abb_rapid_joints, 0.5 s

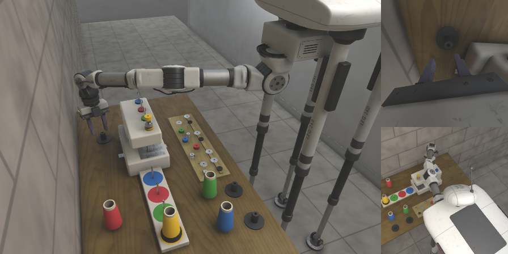R joints 7 95 115 35 72 88 34, 883 -236 74, -4 16 -99, -96 -28 0, 46. Torso joints 581. Base. Camera 846 795 775, -28 -76 -58, -94 34 0
MoveAbsJ [6.9,95.2,114.8,34.9,72.2,88.4,34.4], vmax, fine, tool0;
g_MoveTo 45.8;
Set_torso [581.2];
Set_base [0.0,0.0,0.0];

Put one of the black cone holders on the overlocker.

MoveAbsJ [10.8,93.6,114.5,28.3,70.7,90.8,24.0], vmax, fine, tool0;
Set_base [-0.1,0.0,0.0];
